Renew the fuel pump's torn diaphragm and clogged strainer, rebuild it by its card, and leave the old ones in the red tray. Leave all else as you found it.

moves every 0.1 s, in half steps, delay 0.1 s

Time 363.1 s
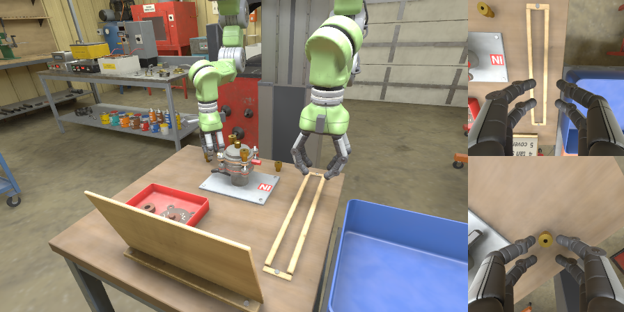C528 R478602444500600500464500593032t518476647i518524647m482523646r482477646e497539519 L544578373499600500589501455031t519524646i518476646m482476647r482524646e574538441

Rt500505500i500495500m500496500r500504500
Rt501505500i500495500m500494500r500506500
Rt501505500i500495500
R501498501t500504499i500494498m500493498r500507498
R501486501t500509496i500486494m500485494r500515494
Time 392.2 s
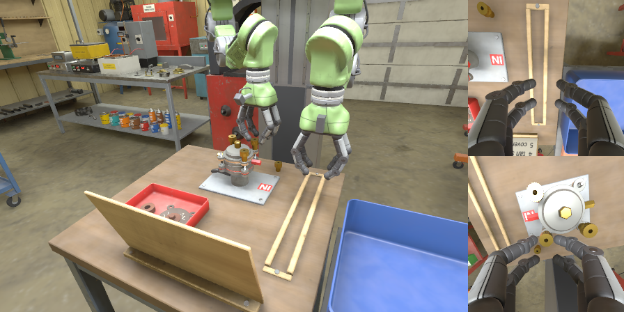C528 R514575414500600500414500552025t518480647i518520647m482519646r482481646e497527488 L545578373499600500589501455031t519524646i518476646m482476647r482524646e574538440

R480500506500384500500e496502504
R482500502500384500500e497498500
R484498499500390500500e497494497
R486498495500398500500e498486496
R490498496500428500500
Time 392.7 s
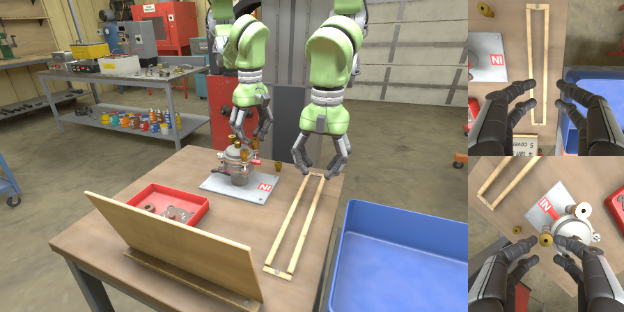C528 R509575414500600500418500443025t518480647i518520647m482520646r482480647e496526489 L544578373499600500589501455031t519524646i518476646m482476647r482524646e574538441

R497500500499468501500
R500500503
R500498503500500500500
hold
Rt500502499r500501500
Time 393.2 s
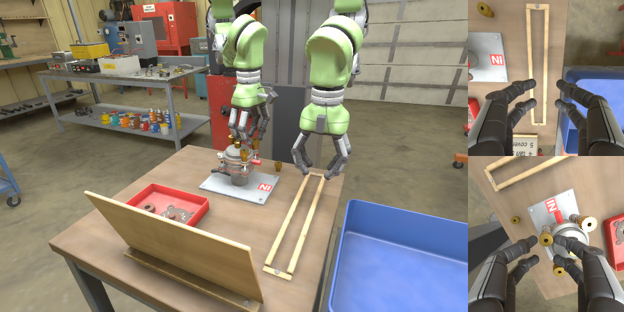C528 R509575414500600500427500431025t518480647i518520647m482520646r482480647e496525489 L545578373499600500589501455031t519524646i518476646m482476647r482524646e574538441

R501500501500502500500t500506499i500495500m500496500r500505500
R501500501500506500500
R500498503500510500500t500504500i500495500
R500498503500514500500t500503499i500495498m500497499r500504498
R506500505500540500500t500510496i500486494m500488495r500513494
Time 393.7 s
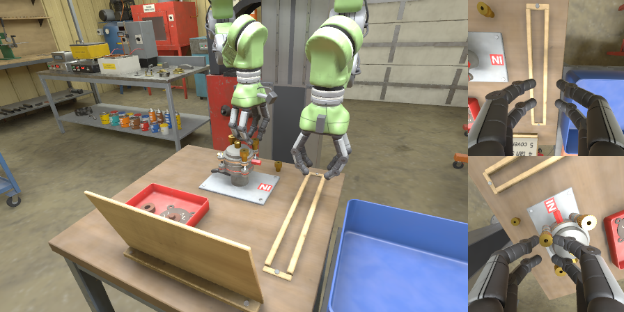C528 R509575414500600500422500437019t518483647i518518647m482516646r482485646e496525489 L545578373499600500589501455031t519524646i518476646m482476647r482524646e574538441

R512500508500580500500t500516493i500478490m500480491r500520490
R516498507500608500500t500517492i500476489m500481491r500519491
R519498504500616500500t500518492i500476489m500486494
R517498499499614501500
R517498497499616501500i500476489
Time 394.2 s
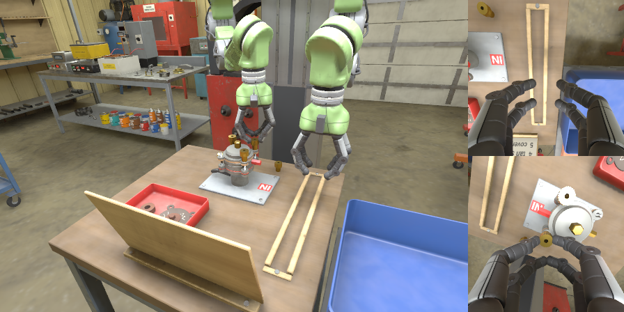C528 R512575415500600500401500514016t518485646i518516646m482506642r482495642e496529488 L544578373499600500589501455031t519524646i518476646m482476647r482524646e574538441

R515498492500616500500r500513494
R512498490499616499500
R511498488500616500500
R507498487500614500500e505504480 Le500502500
R502498486500616500500e504500484
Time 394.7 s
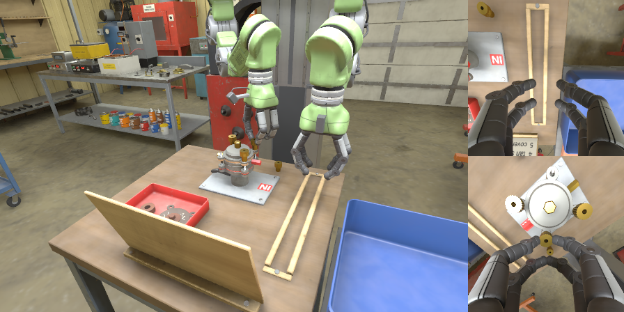C528 R516575411500600500477500597016t518485646i518516646m482506643r482495642e498535483 L544578373499600500589501455031t519524646i518476646m482476647r482524646e574538441

R500498486500616500500t501516493i500476490m500488494r500512494e502502483
R497498486500616500500e501500484
R492498488500614500500e501498487
R488498489499616501500e500500489
R486498492499616501500i500478490m500489495r500511495e497500492
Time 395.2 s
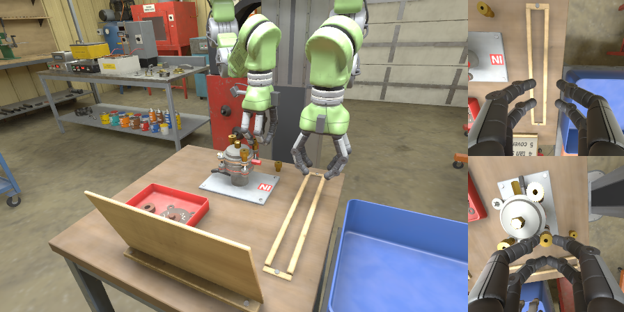C528 R515575407500600500568500573016t519485646i518516646m482506643r482495642e499535479 L544578373499600500589501455031t519524646i518476646m482476647r482524646e574538440

R484498496500616500500t500515494m500490495r500510495e497498494
R484498499500614500500i500479491e496500496
R489498500500584500500m500491495e496502499
R494496503499538499500t500515494i500480492m500491496r500509496
Rt500514494i500481492m500492496r500508496
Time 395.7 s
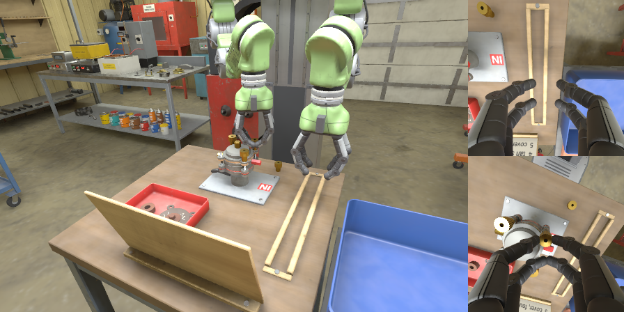C528 R511575406500600500599500490016t519484646i518516646m482507643r482495642e498535478 L544578373499600500589501455031t519524646i518476646m482476647r482524646e574539440

R501498501
Rt500512495i500483493m500494497r500507497
Rt500506498i500492497m500497499r500503499
R501498501500494500500t499500500i500500501m500499500r500500501
R507498501500462500500t500499500i500501500m500501500r500499500
R513498504500418500500t500499500i500502500m500501500r500498500
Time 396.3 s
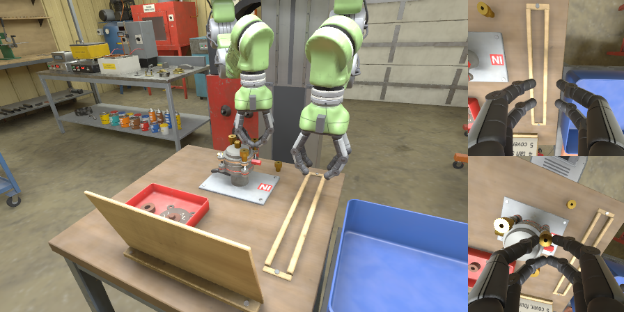C528 R511575406500600500600500494018t518483647i518517647m482508644r482494643e498535479 L544578373499600500589501455031t519524646i518476646m482476647r482524646e574539440

R516500507499392501500t500498499i500502499m500502499r500498499
R517500511499386501500t500497500i500503500m500503500r500497500
R515498514500384500500i500503500
R512498517500384500500t500499500i500501500m500505501r500494501
R508500518500382500500m500507502r500492502
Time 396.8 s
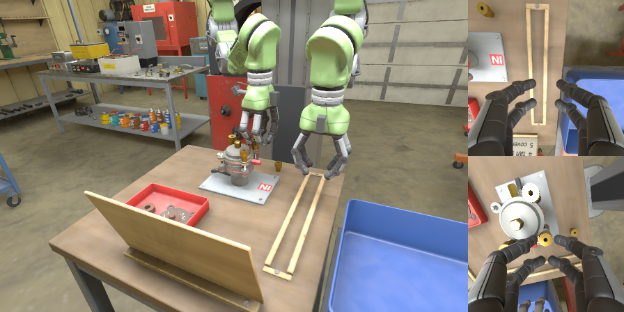C528 R515575408500600500557500582025t519479647i518521647m482511643r482491643e498531481 L545578373499600500589501455031t519524646i518476646m482476647r482524646e574539440

R504500520500384500500m500507503r500491503
R499500521500384500500m500506502
R496500521500384500500r500496502
R494498519500384500500r500497501e496496516
R489498515500384500500m500502501e496508513 Le500492500
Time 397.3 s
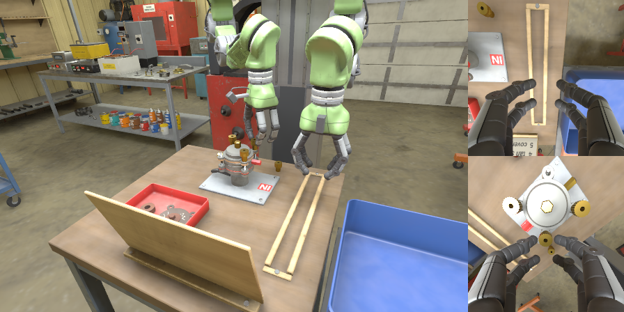C528 R516575413500600500452500588025t519480646i518521647m482519646r482481646e497526486 L545578373499600500589501455031t519524646i518476646m482476647r482524646e574539440

R485498513500382500500e495508512
R485500510500382500500e496504510
R483500506500384500500e496502507
R480498504500382500500e496500504
R483500501500384500500e496496502
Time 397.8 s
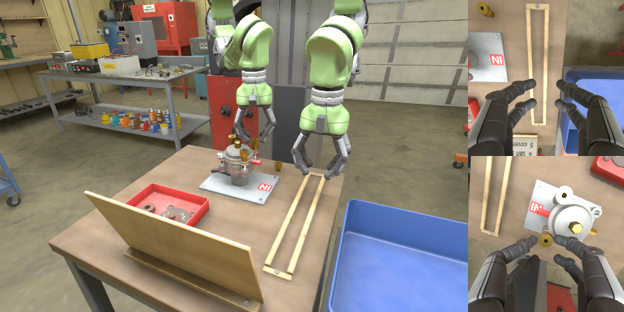C528 R512575415500600500400500497025t519480646i518521647m482521647r482480647e496527489 L545578373499600500589501455031t519524646i518476646m482476647r482524646e574538441

R484504496500388500500
R488504495500414500500
R496502499499458501500
Re500492503
R500498503
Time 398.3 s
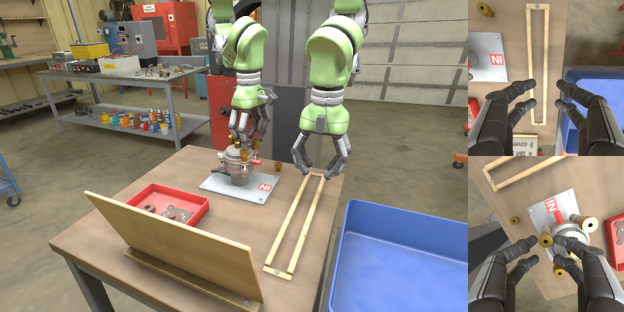C528 R509576414500600500427500431025t519480646i518521647m482521647r482480647e496525489 L544578373499600500589501455031t519524646i518476646m482476647r482524646e574538441

hold
hold
R500500503500504500500t500505500i500495500m500494500r500505500
R500500503500508500500
R501498501500512500500t500505500i500495500m500494500r500505500e500512497
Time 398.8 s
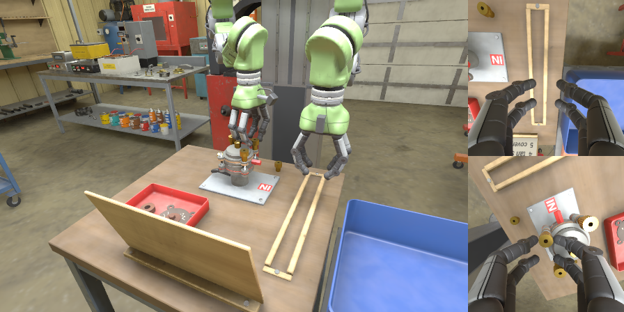C528 R509576414500600500426500433021t519482646i518519647m482518647r482482647e496524489 L544578373499600500589501455031t519524646i518476646m482476647r482524646e574537441

R503498503500520500500t500503499i500494498m500494498r500505498
R507498507500552500500t500512494i500482492m500484492r500516492
R513498507500586500500t500520490i500472485m500474485r500526486
R517498505499602499500t500522489i500470484m500476486r500524487
R516498504499604499500t500522490i500469484m500480489r500520490
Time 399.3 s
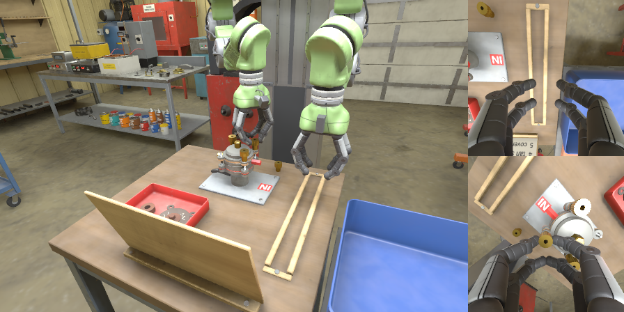C528 R511576415500600500403500476015t518484646i518516646m482505642r482494642e496528489 L545578373499600500589501455031t519524646i518476646m482476647r482524646e574538441

R517496499500606500500
R517496497500606500500
R514498494500604500500r500519489
R512498492500604500500
R510496490499606501500
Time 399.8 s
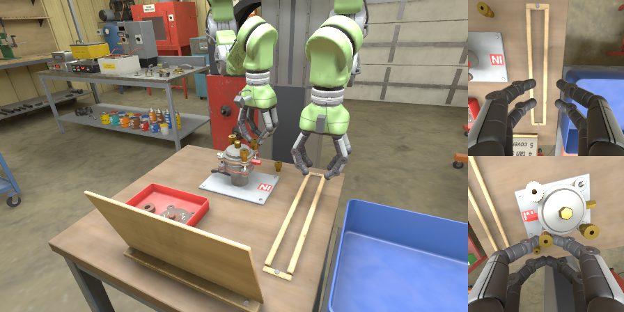C528 R515576414500600501427500568015t518485646i518516646m482505642r482495642e497533486 L545578373499600500589501455031t519524646i518476646m482476647r482524646e574538441

R507496487499606501500e505508483
R505496486499606499500e504500484
R502496486499604499500e502498483
R497496486500604500500e501498484
R495498487500606500500t500520490i500470485m500481490r500518490e501498484
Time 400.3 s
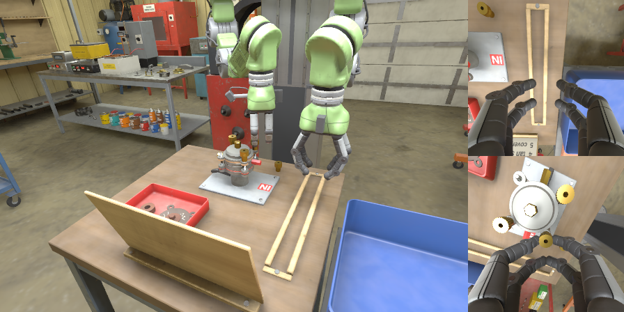C528 R516576410500600500517500599015t518485646i518516646m482505642r482495642e498535482 L544578373499600500589501455031t519524646i518476646m482476647r482524646e574538441

R492498488499606501500e501500487
R490496490500606500500e500498489
R487496493500606500500e498498490
R487498496500598500500t501520491i500471486m500482490r500517491e498502493 Le499498499
R493498499500562500500
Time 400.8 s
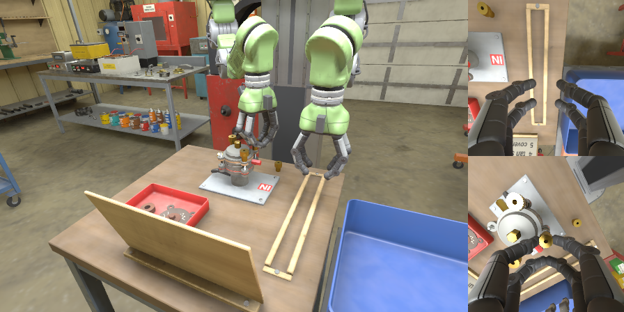C528 R513576406500600500592500540015t518485646i518516646m482505643r482495642e498535479 L544578373499600500589501455031t519524646i518476646m482476647r482524646e574538441

hold
Rt501519491i499472486m500483491r500516491
Rm500484491
R499498501500506500500i499474487r500515492
R497498500500522500500t501518492i499474488m500485492
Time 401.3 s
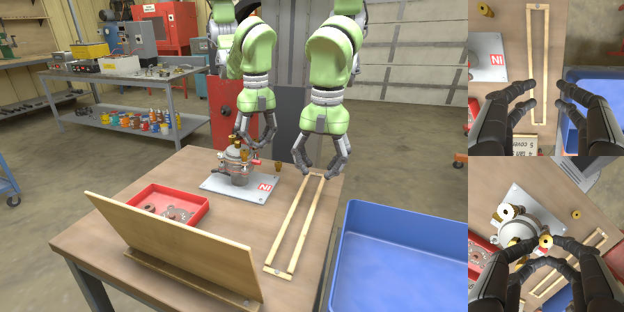C528 R513576406500600500597500524016t518484646i518516646m482505643r482495642e498536478 L544578373499600500589501455031t519524646i518476646m482476647r482524646e574538441

R496496502500534500500i499474487e499496499
R496496502500526500500i499474488
R499498501i499474487
Ri499474488r500514493
Ri498475489m500486493
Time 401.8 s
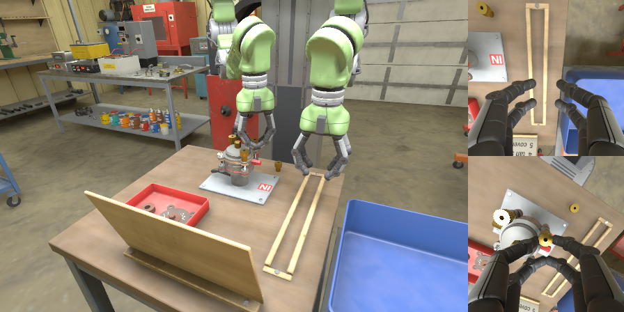C528 R512576405500600500600500506015t518484646i518516646m482505643r482495642e498536478 L545578373499600500589501455031t519524646i518476646m482476647r482524646e574538441

Rt501514494i499481492m500489495r500510495
R499498507500502500500t500505498i500493498m500496498r500504498
Rt500499500i500501500m500501500r500499500
R500498506501500501500t500499500r500499500
R500496506t500498500i500501500m500502500r500499500 L499498504
R500486506t500498500i500501500m500502500r500498500 L496498510499508499500
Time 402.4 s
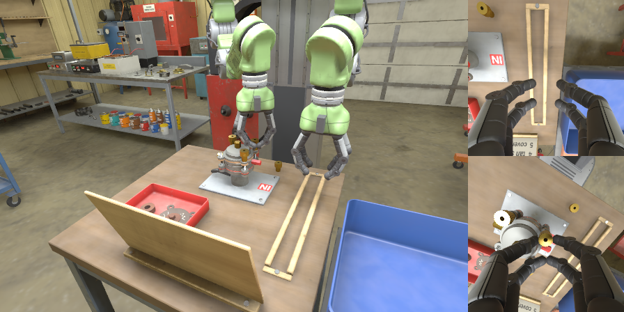C528 R512575406500600500600500505020t518482647i518518647m482507643r482493643e498535478 L545578373499600500589501455031t519524646i518476646m482476647r482524646e574538441

R499472504t500495500i500505500m500508501r500492501e500476500 L491498519499520499500e500502506
R487456505500502500500t501493499i500507499m500512502r500488502 L484496535500538500500
R472452509500506500500t501496500i500505500m500513503r500488503 L479496552500556500500
R443470518500512500500i500502500r500491502 L473496570500574500500
R412490527500520500500t500501500m500506501r500494501 L467494582500586500500
